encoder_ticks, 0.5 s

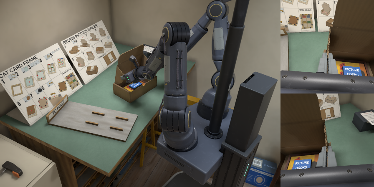R joints -18 24 -5 129 38 -36 -40, 523 -154 1027, 85 -1 -52, -1 -100 0, 2. L joints -63 40 -41 123 49 -27 -23, 522 59 1027, 85 2 -52, 3 -100 0, 2. Torso joints 539. Base. Camera -393 897 1803, 56 -59 -58, -73 -68 0
1846,2316,1994,3515,2481,1635,1590,2,1329,2508,1586,3444,2603,1741,1787,2,539,0,0,2048

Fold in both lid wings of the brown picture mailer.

1927,2551,2008,3621,2184,1110,1856,0,1404,2714,1706,3538,2468,1265,2094,0,539,0,0,2048
